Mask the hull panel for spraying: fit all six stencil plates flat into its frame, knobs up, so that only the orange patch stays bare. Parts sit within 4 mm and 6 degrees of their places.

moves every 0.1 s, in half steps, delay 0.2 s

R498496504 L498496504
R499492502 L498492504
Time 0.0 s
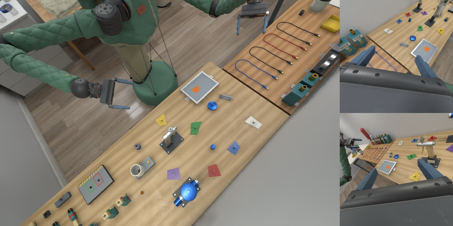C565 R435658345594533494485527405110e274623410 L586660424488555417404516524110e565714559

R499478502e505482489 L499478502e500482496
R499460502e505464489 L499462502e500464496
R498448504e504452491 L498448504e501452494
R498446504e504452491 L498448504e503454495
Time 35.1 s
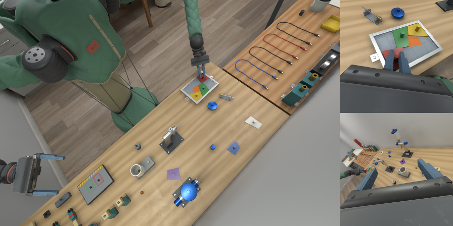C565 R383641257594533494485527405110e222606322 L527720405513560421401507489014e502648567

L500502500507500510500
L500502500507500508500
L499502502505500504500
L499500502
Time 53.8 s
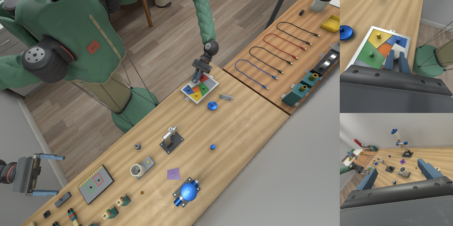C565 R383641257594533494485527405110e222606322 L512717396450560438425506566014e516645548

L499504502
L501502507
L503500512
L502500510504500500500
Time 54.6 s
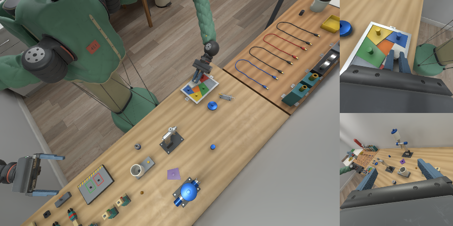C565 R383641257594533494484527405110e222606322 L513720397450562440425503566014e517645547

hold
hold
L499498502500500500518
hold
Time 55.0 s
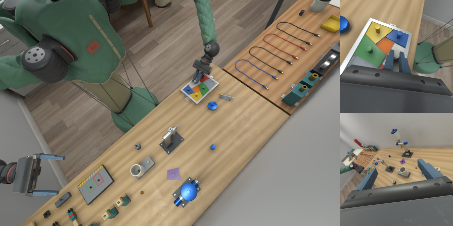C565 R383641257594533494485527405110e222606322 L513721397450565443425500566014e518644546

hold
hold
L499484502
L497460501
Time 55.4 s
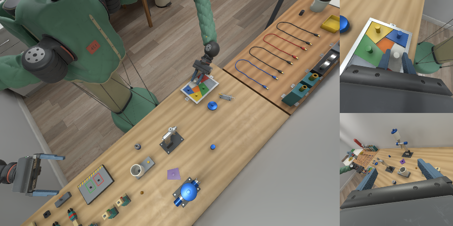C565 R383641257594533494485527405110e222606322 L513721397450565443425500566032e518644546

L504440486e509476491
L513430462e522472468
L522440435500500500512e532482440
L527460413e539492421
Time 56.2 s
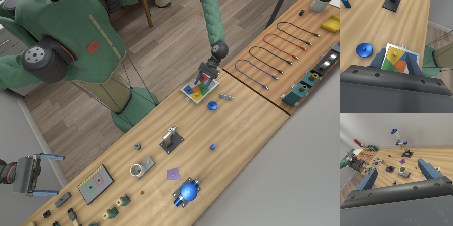C565 R383641257594533494484527405110e222606322 L520704375450565443425499566056e526638530

L532486398498500499512e526504393
L532486398e522502393
L531490397
L530488395
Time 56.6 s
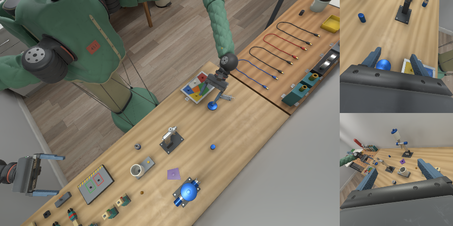C565 R383641257594533494485527405110e222606323 L527702356450565443425500566080e532639508

L521490395
L507492395
L489496396e497508388
L471500396e493506393
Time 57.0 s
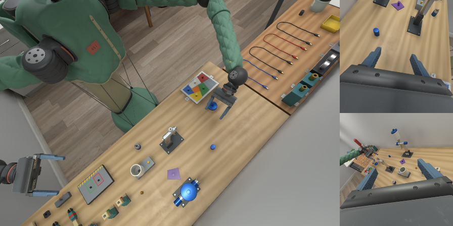C565 R383641257594533494484527405110e222606323 L533700330449565443425500566080e535641486

L455504404e489508400
L439508409e486510407
L428510418e484508415
L420512425e483508419
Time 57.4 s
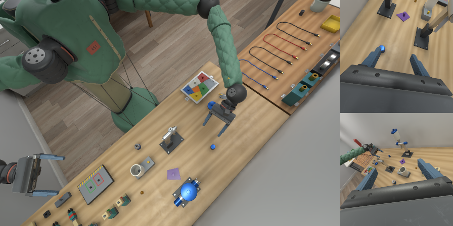C565 R383641257594533494485527405110e222606323 L526701308449565443425500566080e534642464

L418512426e479512422
L419512429e477508416
L419514429
L419512429
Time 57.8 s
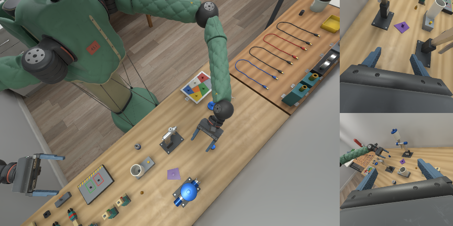C565 R383641257594533494485527405110e222606323 L509705291450565443425500566080e531643448

L419512429
L418512430
L426514437499498502500
L432514442e462512425
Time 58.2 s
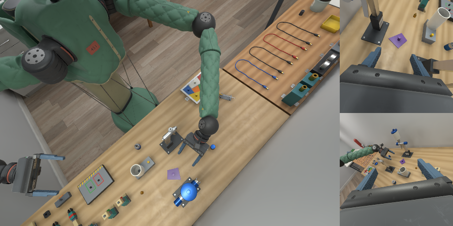C565 R383641257594533494484527405110e222606323 L494708277450565443425500566080e525644432

L452516457
L465516470
L480514486
L493502497
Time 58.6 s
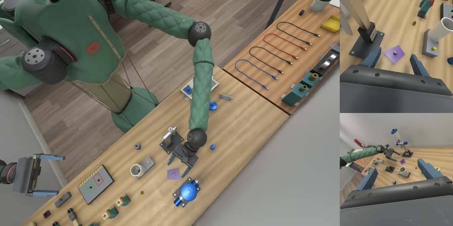C565 R383641257594533494485527405110e222606323 L480712263450564443425500566080e519645418

hold
hold
hold
L492514494500500500464
L484532486500500500460
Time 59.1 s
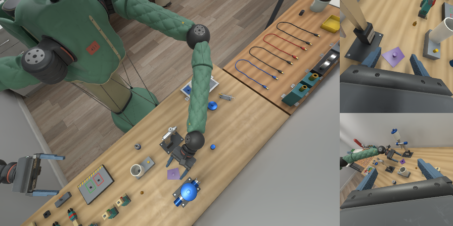C565 R383641257594533494485527405110e222606323 L478714262450564442425500566080e517647416

L484538486500500500460
L489532490498500499460
L495524497498500499479
L496512503
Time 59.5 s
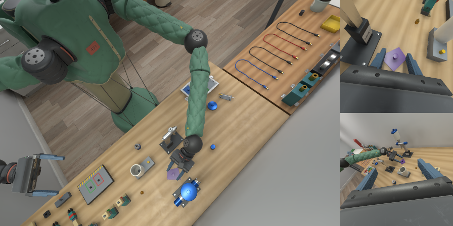C565 R383641257594533494485527405110e222606323 L476721259449564443425499566044e514651413

L499504502
hold
hold
L499496502500500500466
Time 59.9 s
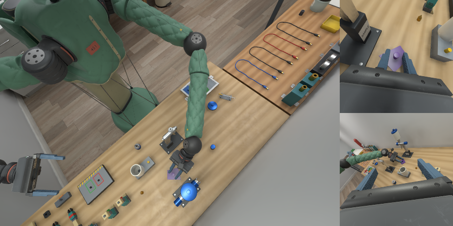C565 R383641257594533494485527405110e222606323 L475724258450564442425500566034e513654412

hold
hold
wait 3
L498472504500502500500
L501448507500504500500
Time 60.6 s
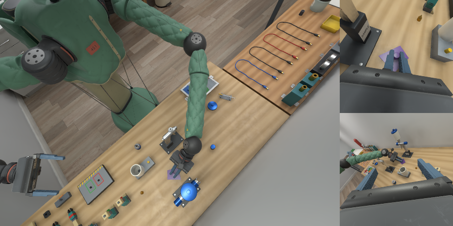C565 R383641257594533494485527405110e222606323 L475724258449564442425500566014e513654412

L515428520500510500500
L528428540502516501500
L549438561502518501500
L558458574502518501500e525492541
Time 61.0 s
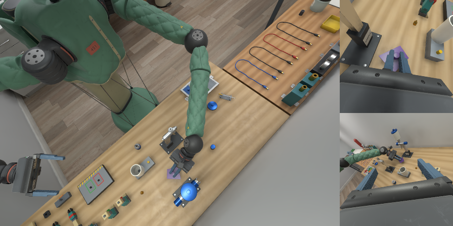C565 R383641257594533494485527405110e222606323 L476715260448564444427500568014e515650414

L566472580502520501500e523500546
L565478579502520501500e519504544
L567480582502520501500e519504544
L564480581504520502500e515500538
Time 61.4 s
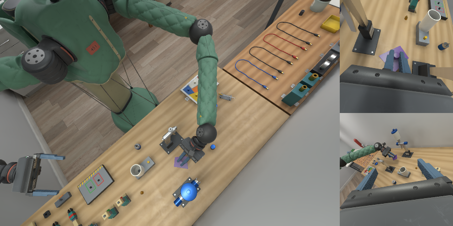C565 R383641257594533494485527405110e222606323 L488706274441565453437499577014e522646424

L566480580504518502500e513500537
L567480582502518501500e514496535
L565482583502520501500e512496536
L563480583502520501500e511492529
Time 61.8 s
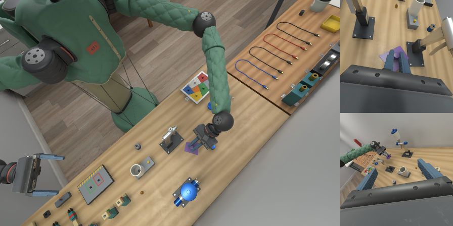C565 R383641257594533494485527405110e222606323 L501703289435565462447497585014e527645436

L563482587502520501500e511492534
L557486591503518499500e512492536
L546492595503518499500e511496543
L542494599502520501500e510496544
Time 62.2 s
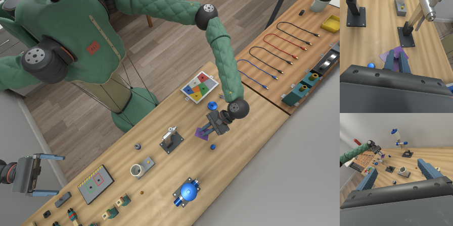C565 R383641257594533494485527405110e222606323 L517699309429565473461496592014e530643446

L534498602504520502500e508496548
L527500603504520500500e508498550
L519504606503520499500e508498554
L514506606502518501500e507500556
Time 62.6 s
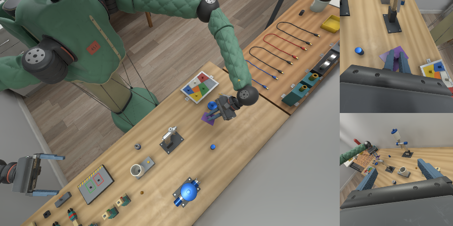C565 R383641257594533494485527405110e222606323 L526698329426565484474494596014e533641459

L512506605502518501500e505500555
L513508608503520499500e503500554
L512508605503520499500e502498552
L512508605503518499500e501498554
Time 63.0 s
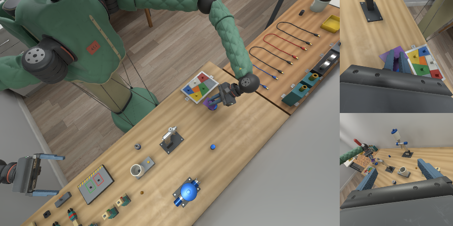C565 R383641257594533494485527405110e222606323 L530700352425566495487493599014e535640474

L513510608503518499500e500496557
L512510605503518499500e498498552
L512516603502520501500e496498551
L510528595502520501500
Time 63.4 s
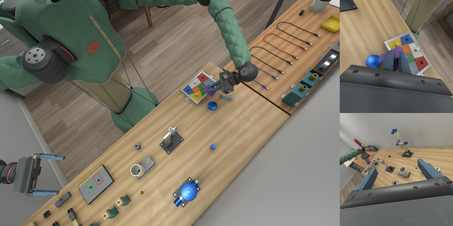C565 R383641257594533494485527405110e222606323 L533702374426566507501491600014e535639488

L511544571503516499500
L506552543501514498500
L501552521501510498500
L498542508
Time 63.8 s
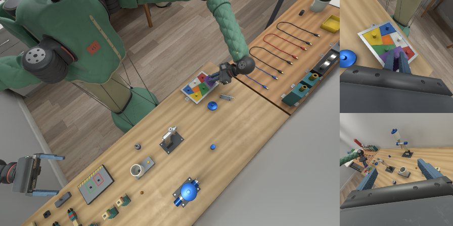C565 R383641257594533494484527405110e222607323 L535708393427566517514490598014e534640499

L499522502500502500500
hold
hold
hold
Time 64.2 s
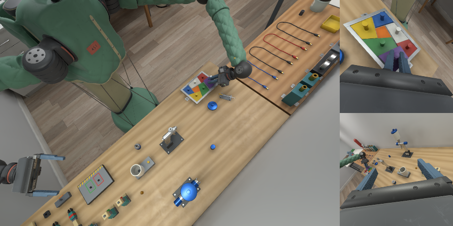C565 R383641257594533494485527405110e222607323 L536718396428566521519489598014e533644498

L499502502
L499506502
L499506502
L499504502
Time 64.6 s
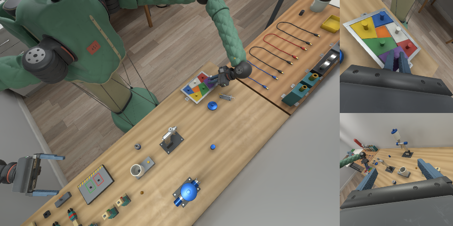C565 R383641257594533494485527405110e222607323 L536718396428566521519489598014e533644498

L498502499
L497500496
L499500497495500502500
L501502503489500506500
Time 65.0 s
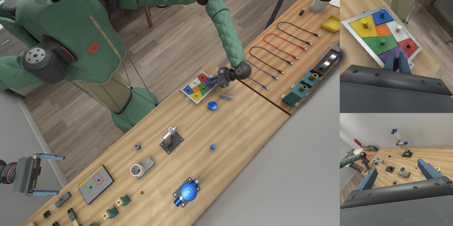C565 R383641257594533494485527405110e222607323 L536720396428566521519489598014e533645497

L500504504486500507500e497510507
L500504504488500507500
hold
L499500502497500501500
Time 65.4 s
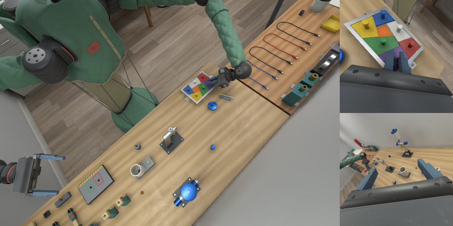C565 R383641257594533494485527405110e222607323 L536720395426565517519496598014e533647499

hold
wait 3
L499498502500500500518
hold
hold
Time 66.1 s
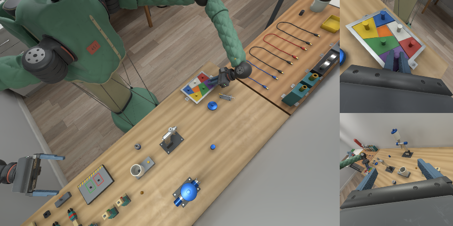C565 R383641257594533494485527405110e222606323 L536721395425564515519499598014e533648499

hold
hold
hold
L500484504
L498462504
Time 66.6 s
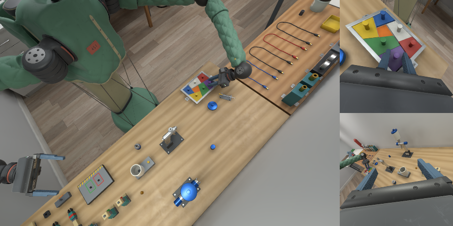C565 R383641257594533494485527405110e222606323 L536721395425564515519499598032e533648499

L501436498498500499512
L503416493e506464496
L511404481500500500524e508458482
L521408464e511462459
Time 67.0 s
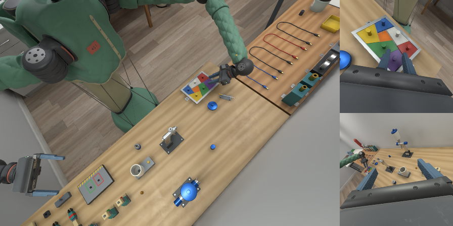C565 R383641257594533494485527405110e222607323 L536712395425565515519500598033e533645501

L527420453499500502512e509472447
L527428457e508474451
L520450467500500500512
L513480482
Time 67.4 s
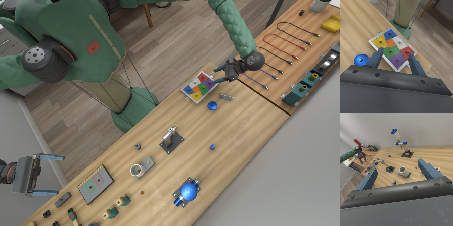C565 R383641257594533494484527405110e222606323 L541694387425564515519500598068e535636495

L506496492
L501502498
hold
L499498502
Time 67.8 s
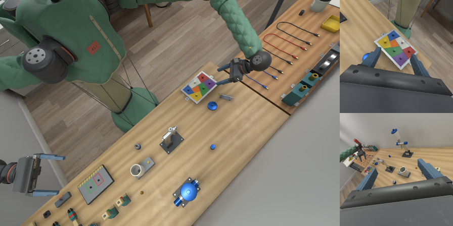C565 R383641257594533494485527405110e222607323 L543690383425564515519500598080e536634490

hold
hold
hold
hold
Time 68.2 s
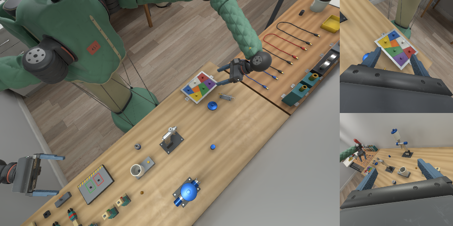C565 R383641257594533494485527405110e222607323 L543690382425564515519500598080e536634489

hold
hold
hold
hold
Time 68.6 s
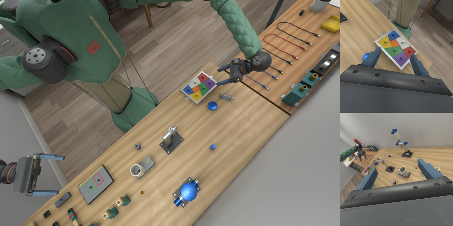C565 R383641257594533494485527405110e222607323 L543690382425564515519500598080e536634489

done
